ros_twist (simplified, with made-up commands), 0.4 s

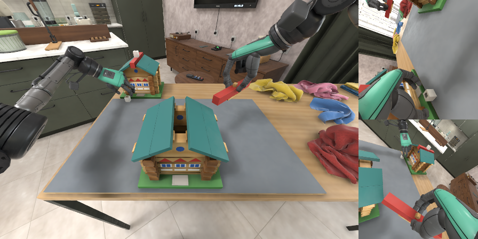R 541 -172 201, 0 -1 -100, 77 64 0, 17, tips 15 31 124, 24 63 125, 6 63 125, -10 41 57, -22 41 51. L 737 276 63, 45 -4 -89, 10 100 0, 54, tips 15 -12 124, 24 -81 125, 6 -81 125, -10 -40 66, -22 -39 60. Base. Head 0 29. Camera 199 0 377, 73 0 -68, 0 -100 0

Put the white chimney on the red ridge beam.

right_twist: {linear: {x: -0.112, y: 0.138, z: 0.086}, angular: {x: 0.01, y: 0.01, z: 0.69}}
right_gripper: {position: 0.002}
right_thumb: {thumb_x: 0.002, thumb_y: 0.000, thumb_z: -0.002}
right_index: {index_x: 0.000, index_y: 0.000, index_z: 0.000}
right_middle: {middle_x: 0.000, middle_y: 0.000, middle_z: 0.000}
right_ring: {ring_x: -0.002, ring_y: 0.005, ring_z: -0.004}
right_little: {little_x: 0.000, little_y: 0.000, little_z: 0.000}
left_twist: {linear: {x: 0.000, y: 0.000, z: 0.000}, angular: {x: 0.00, y: 0.00, z: 0.00}}
left_gripper: {position: 0.054}
left_thumb: {thumb_x: 0.000, thumb_y: 0.000, thumb_z: 0.000}
left_index: {index_x: 0.000, index_y: 0.000, index_z: 0.000}
left_middle: {middle_x: 0.000, middle_y: 0.000, middle_z: 0.000}
left_ring: {ring_x: 0.000, ring_y: 0.000, ring_z: 0.000}
left_little: {little_x: 0.000, little_y: 0.000, little_z: 0.000}
cmd_vel: {linear: {x: 0.000, y: 0.000}, angular: {z: 0.000}}
head: {pan: 0.00, tilt: 0.00}
